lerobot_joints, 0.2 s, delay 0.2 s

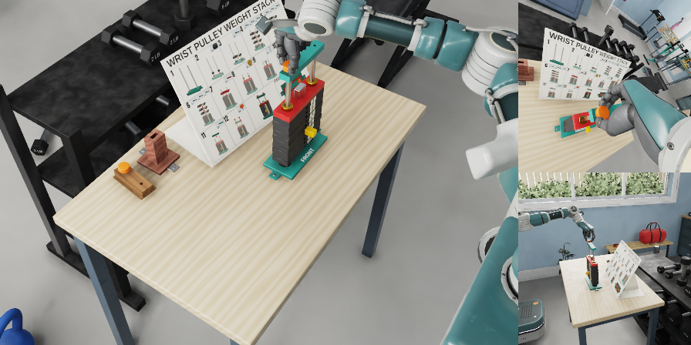R joints 88 64 -82 81 57 -75 59, 634 -442 327, 1 1 -100, 77 -63 0, 21, tips 15 29 124, 23 64 125, 6 66 126, -10 43 56, -22 42 51. Torso joints 735. Base. Camera 122 433 1108, 37 -55 -75, -83 -56 0
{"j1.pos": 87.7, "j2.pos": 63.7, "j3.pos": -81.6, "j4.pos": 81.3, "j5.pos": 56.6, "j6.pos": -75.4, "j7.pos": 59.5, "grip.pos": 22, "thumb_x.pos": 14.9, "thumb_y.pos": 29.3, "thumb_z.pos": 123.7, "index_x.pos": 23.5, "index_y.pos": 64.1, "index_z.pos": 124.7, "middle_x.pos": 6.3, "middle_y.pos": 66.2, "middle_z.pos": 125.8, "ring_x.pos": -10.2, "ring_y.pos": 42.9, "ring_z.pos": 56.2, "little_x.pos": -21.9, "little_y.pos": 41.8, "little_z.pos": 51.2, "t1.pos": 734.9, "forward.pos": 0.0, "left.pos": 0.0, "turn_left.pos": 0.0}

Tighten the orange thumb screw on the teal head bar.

{"j1.pos": 89.3, "j2.pos": 59.3, "j3.pos": -83.8, "j4.pos": 78.6, "j5.pos": 52.8, "j6.pos": -85.0, "j7.pos": 74.9, "grip.pos": 6, "thumb_x.pos": 16.9, "thumb_y.pos": 48.3, "thumb_z.pos": 117.8, "index_x.pos": 22.5, "index_y.pos": 55.7, "index_z.pos": 122.7, "middle_x.pos": 5.3, "middle_y.pos": 53.7, "middle_z.pos": 121.3, "ring_x.pos": -10.3, "ring_y.pos": 43.2, "ring_z.pos": 56.1, "little_x.pos": -21.3, "little_y.pos": 41.0, "little_z.pos": 51.8, "t1.pos": 734.9, "forward.pos": 0.0, "left.pos": 0.0, "turn_left.pos": 0.0}
